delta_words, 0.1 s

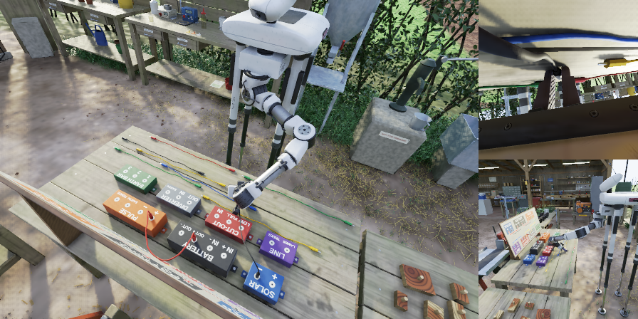R 77 839 650, -1 66 75, -100 0 -2, 11. Base. Camera 854, 7 71 71, 100 -9 0

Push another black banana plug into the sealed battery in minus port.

R up 14 near 1 tipnear 1 close 11 B500500500
